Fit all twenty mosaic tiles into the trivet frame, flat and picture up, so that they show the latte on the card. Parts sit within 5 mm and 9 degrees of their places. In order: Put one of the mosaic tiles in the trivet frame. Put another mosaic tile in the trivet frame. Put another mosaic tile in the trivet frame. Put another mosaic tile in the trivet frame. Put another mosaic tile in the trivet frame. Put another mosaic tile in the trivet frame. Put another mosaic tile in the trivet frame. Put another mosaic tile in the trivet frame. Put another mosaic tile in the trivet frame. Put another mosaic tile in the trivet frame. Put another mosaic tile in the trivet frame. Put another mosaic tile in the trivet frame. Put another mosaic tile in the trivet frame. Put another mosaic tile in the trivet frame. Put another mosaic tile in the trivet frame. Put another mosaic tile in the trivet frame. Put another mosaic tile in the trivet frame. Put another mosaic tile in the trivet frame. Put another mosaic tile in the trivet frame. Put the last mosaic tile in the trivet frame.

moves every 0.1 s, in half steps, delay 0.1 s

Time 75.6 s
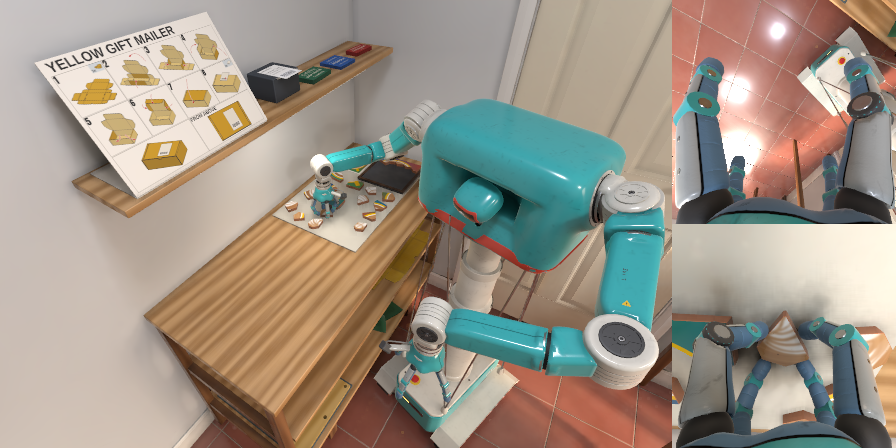C542 R477736536499600500404499473042t500472623i526500623m500527623r472500623e545681561 L539709353499600500436499577126t500573623i573500623m500427623r427500623e606641326

Rt500498501i495500500m500501500r504500501
Ri499500500m500501500r504500501
Rt500501500i498500499m500497499r501500500
Rt500508498i489500496m500488496r509500496
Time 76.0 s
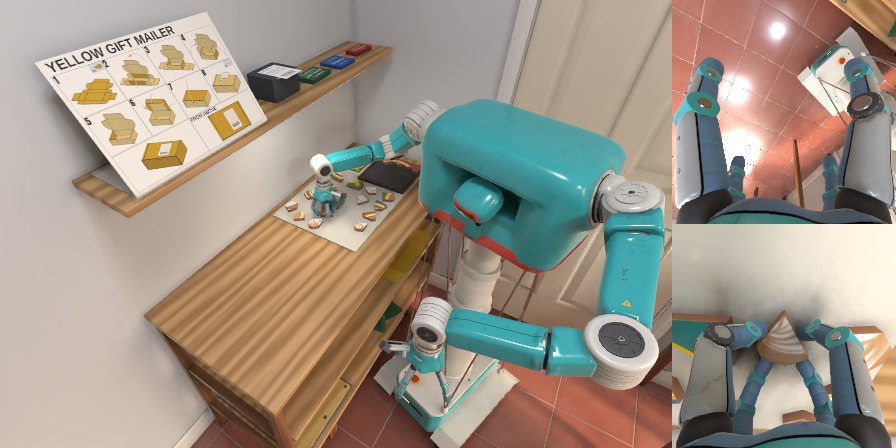C542 R477736536499600500404499473043t500471624i524500624m500527624r475500624e545681561 L539709353499600500436499577126t500573623i573500623m500427623r427500623e606641326

Rt500513495i481500492m500480492r517500492
Ri482500492m500482493
Rr515500494
Rm500484493r514500494
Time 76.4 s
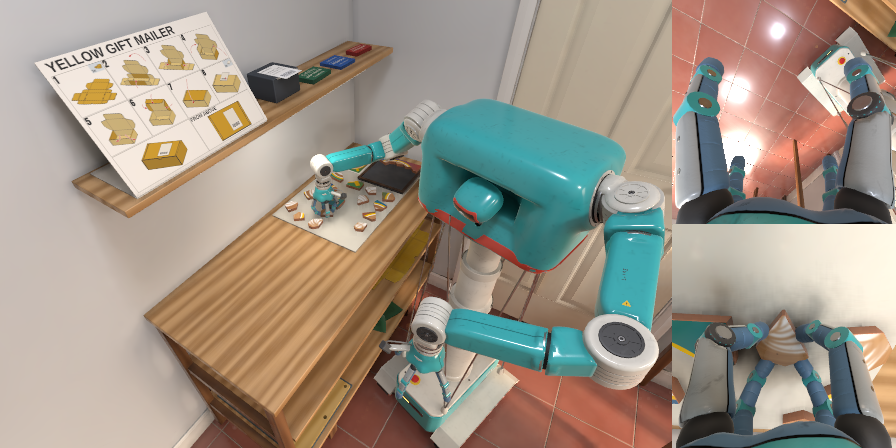C542 R477736536499600500404499473038t500473623i523500623m500524623r477500622e545681561 L539709353499600500436499577126t500573623i573500623m500427623r427500623e606641326

hold
R502488500
R502474502
R507462509500502500500
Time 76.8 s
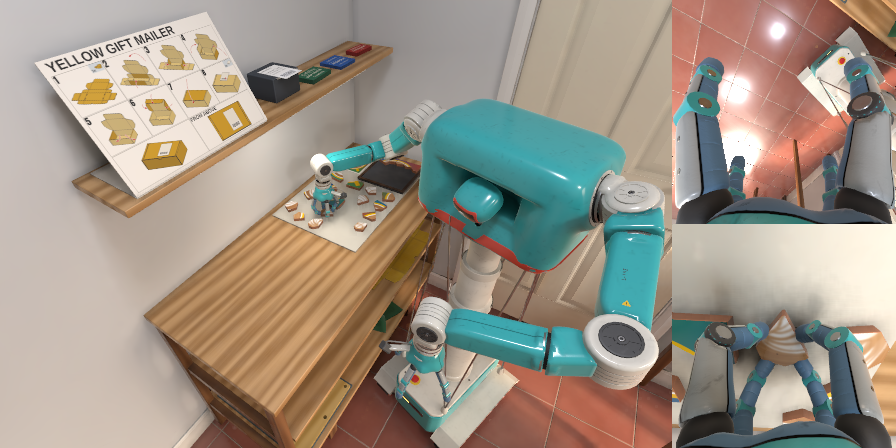C542 R477735536499600500404499473038t500473623i523500623m500524623r477500622e545681561 L539709353499600500436499577126t500573623i573500623m500427623r427500623e606641326

R517456518500504500500
R533460536502512500500
R552468556504518499500
R573482575504524501500
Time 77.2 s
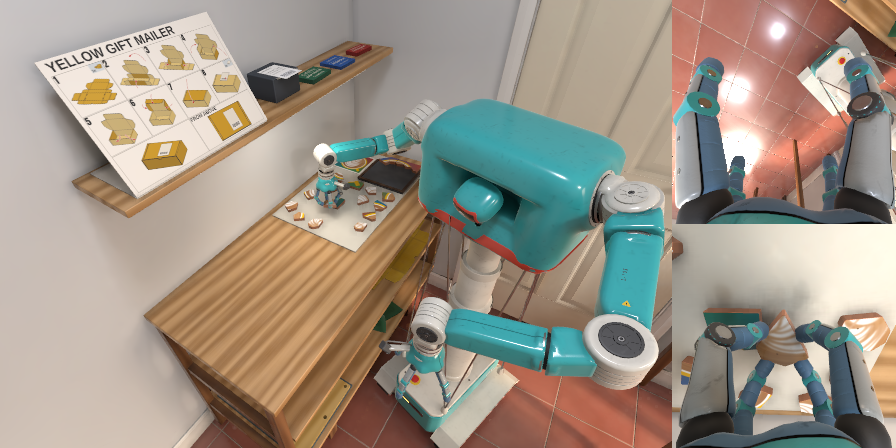C542 R482727541499600501402499479038t500473623i523500623m500524623r477500622e549677565 L539709353499600500436499577126t500573623i573500623m500427623r427500623e606641326

R584494588504530501500
R589498593506532501500
R589498593506532503500e605480498
R589498595506532503500
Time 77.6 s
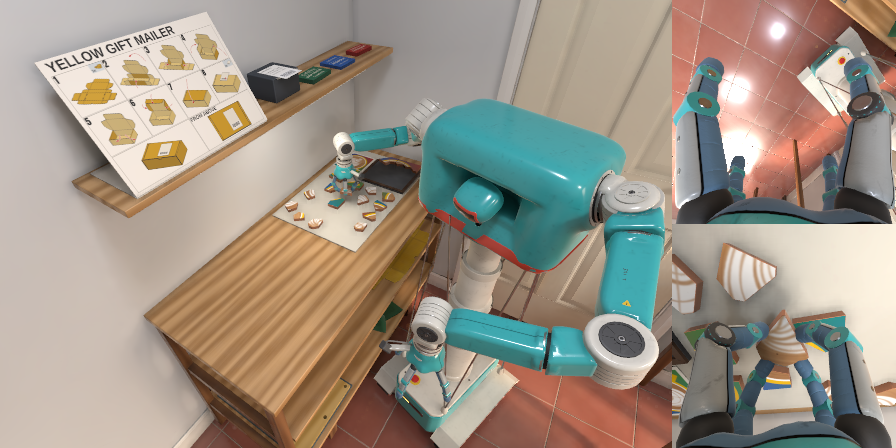C542 R500726560498600505400498501038t500473623i523500623m500524623r477500622e569672569 L539709353499600500436499577126t500573623i573500623m500427623r427500623e606641326

R589498595506532503500e594480481
R589498593509532505500i483499493r513499495e586500462
R587500593509532505500e574522446
R589500593507530505500i483499492r513499495e559532442
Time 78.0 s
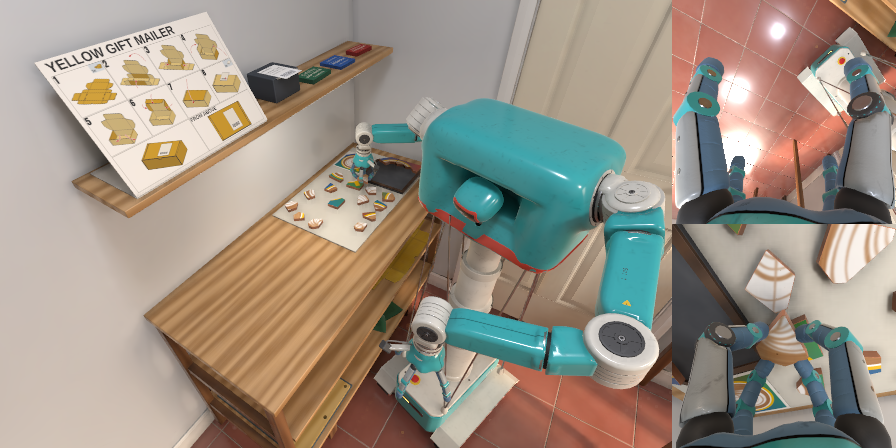C542 R519726581497599511403494524038t500473623i523500623m500524623r477500622e590669565 L539709353499600500436499577126t500573623i573500623m500427623r427500623e606641326

R587498593507530505500t500512495i482499491m500483493r514499494e543532444
R589502593507532505500t500511496i483499492m500484494r513499495e530522456
R587504591505532505500t500512495i482499492m500483493r514499494e525506473
R580508582505528505500t500511496i483499493m500484494r513499495e512510480
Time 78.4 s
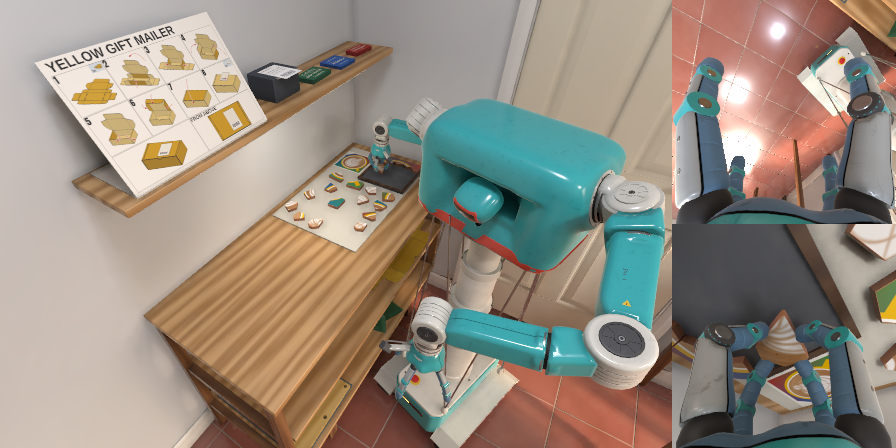C542 R538726601496599516412489546038t500473623i522500623m500524623r477500623e600675554 L539709353499600500436499577126t500573623i573500623m500427623r427500623e606641326

R566508570504522503500i483499493r513499495e504510485
R545508549503516504500t500512496i482499492m500483493r514499495
R528504531502510502500i483499492m500484493r513498495
R514502514i483498492r513498495
